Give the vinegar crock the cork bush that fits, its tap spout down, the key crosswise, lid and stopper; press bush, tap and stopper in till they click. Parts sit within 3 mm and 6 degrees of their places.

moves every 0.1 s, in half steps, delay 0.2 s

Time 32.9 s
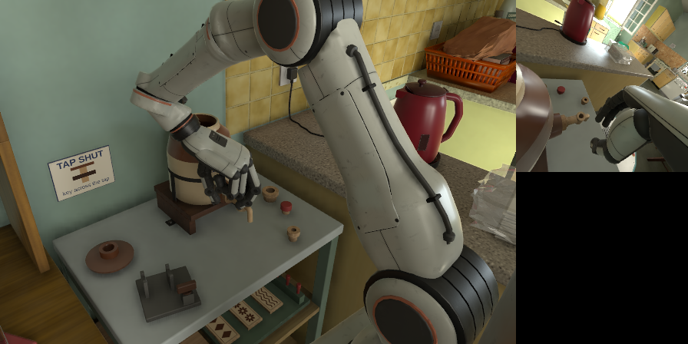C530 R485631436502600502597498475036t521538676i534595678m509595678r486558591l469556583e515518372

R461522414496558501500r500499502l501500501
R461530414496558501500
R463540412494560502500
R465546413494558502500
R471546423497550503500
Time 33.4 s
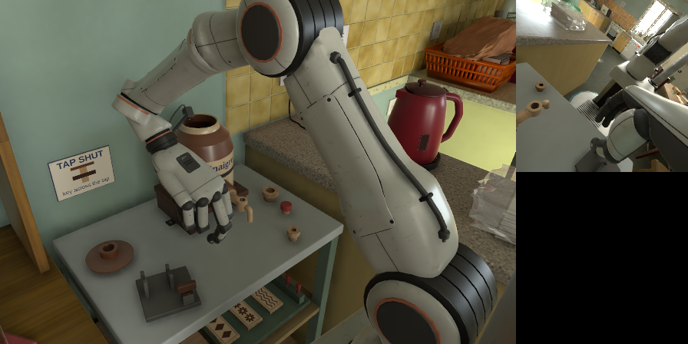C530 R474639413503600500569498428036t521538676i534595678m509595678r486557594l470556585e510521373

R479544435497542503500
R485534452497532503500
R492522469497520503500
R499510486497510503500
R500502496
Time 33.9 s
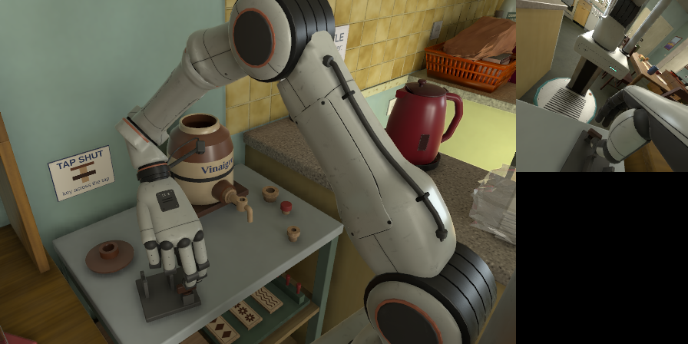C530 R469648400503600499545497411036t521538676i534595678m509595678r486557594l470556585e509522373

hold
hold
R504512499t500501500i500498500m500497500
R504524499499500503500t500504500i500495500m500495500
R504528499m500495500
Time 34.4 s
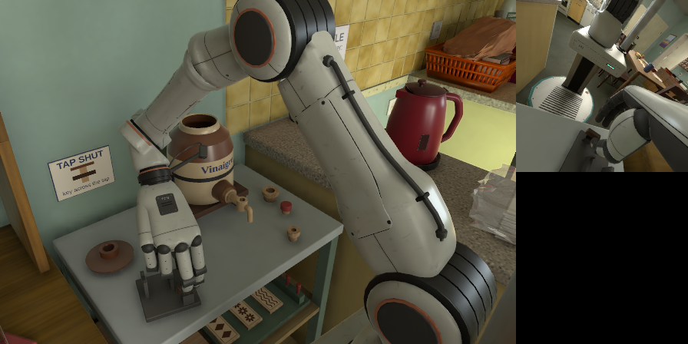C530 R469650400502600498544497410033t521539676i534594678m509593678r486557594l470556585e508523373

R504522499t500503500i500495500m500495500
R503518497t500503500i500495500m500495500
R501512497t500503500i500495500m500495500
R502506499t500503500i500495500m500495500
Rt500503500i500495500m500495500
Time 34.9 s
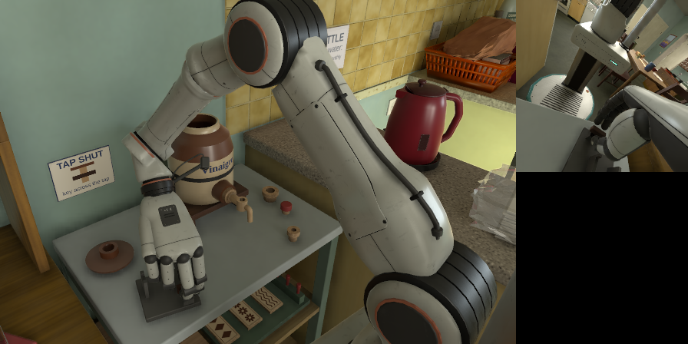C530 R469656399501600497544497410020t521544676i534585678m509585678r486557594l470556585e507525375

Rt500503500i500495500m500495500
Rt500504500i500495500m500495500
Rt500504500i500495500m500495500
Rt500504501i500494500m500494500
Rt500508498i499496498m499496498r500500498l500500498
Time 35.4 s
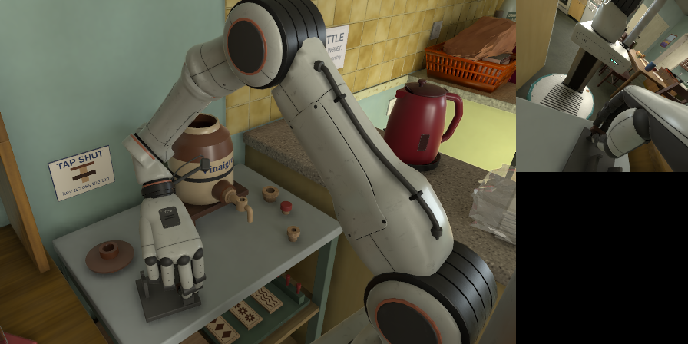C530 R469656399501600497544497410009t522548677i534578679m509578679r486557594l470556585e507525375

Rt502519493i498492496m499492495r500500496l501500496
Rt503528489i497489495m499489493r500500496
R502498499t503526490i497488495r500500496l501501496
R502492499t503526491i497486495m498486494r500500496l501501496
R502480499r500501496
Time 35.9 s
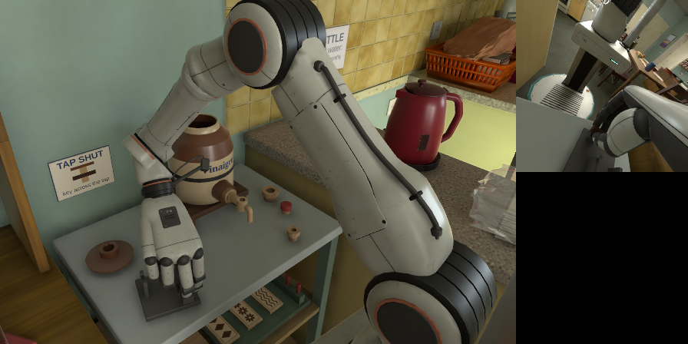C530 R469656400501600497544497410006t522550676i534578678m510577678r486557589l470556580e507525375

R502460499r500501496l500501497
R502448499m500487493r500501496l500501497
R502462499
R502486499r499501496l500501497
hold
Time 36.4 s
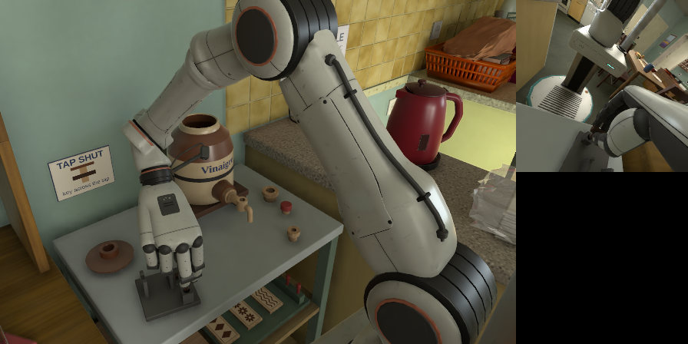C530 R469647399501600497544497410006t522550676i534577678m509577678r486558583l470558575e510521372

hold
Rr500502499l500501499
hold
R507492508
R513482523500496500500
R522470543500492500500
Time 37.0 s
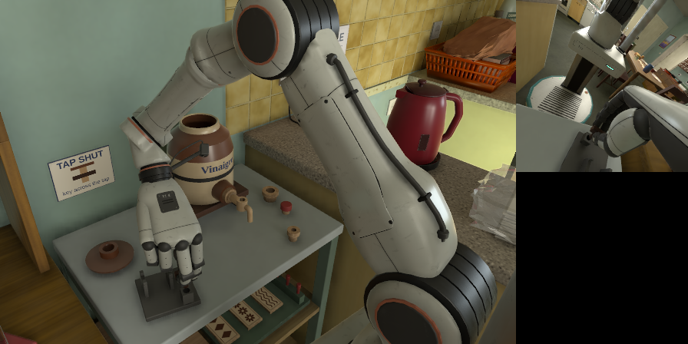C530 R470647400501600497544497410006t522550676i534577678m510577678r486560580l469559572e510521373

R530460564499490498500
R539452581497488499500
R545448592497486499500
R549450595499484496500
R551454596499484496500
